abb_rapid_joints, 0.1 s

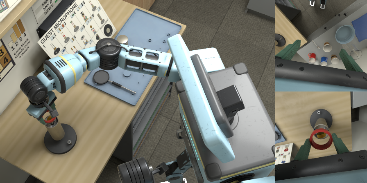R joints 104 31 -84 59 89 -99 73, 591 -278 270, 0 -1 -100, 70 72 0, 59. L joints 120 33 -67 107 -61 115 -96, 337 144 454, 0 0 -100, 0 100 0, 110. Torso joints 510. Base. Camera 388 359 1464, -12 -48 -87, -97 24 1
T_ROB_R: MoveAbsJ [104.1,30.7,-84.5,59.3,89.2,-99.1,73.1], vmax, fine, tool0;
T_ROB_R: g_MoveTo 58.7;
T_ROB_L: MoveAbsJ [120.0,33.2,-67.5,106.8,-60.9,115.3,-96.1], vmax, fine, tool0;
T_ROB_L: g_MoveTo 110.0;
Set_torso [510.4];
Set_base [0.0,0.0,0.0];

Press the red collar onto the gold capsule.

T_ROB_R: MoveAbsJ [104.0,30.8,-84.5,59.4,89.2,-99.1,73.0], vmax, fine, tool0;
T_ROB_R: g_MoveTo 48.7;
T_ROB_L: MoveAbsJ [120.0,33.3,-67.5,106.9,-60.9,115.3,-96.2], vmax, fine, tool0;
Set_base [0.1,0.1,0.0];
